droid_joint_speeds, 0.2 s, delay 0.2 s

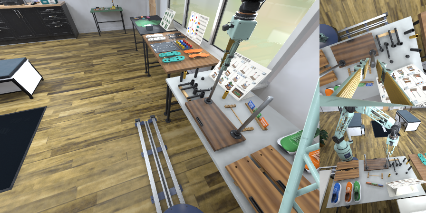R joints -24 37 75 0 68 86, 835 355 355, 0 0 -100, 88 47 0, 30. Torso joints 23. Base. Head 37 48. Camera 43 258 731, 53 41 -74, 61 -80 0

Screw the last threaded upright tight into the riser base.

[0.00, 0.00, 0.00, 0.01, 0.00, -1.54, 0.83, 0.000, 0.000, 0.000, 0.00, 0.00, 0.00]
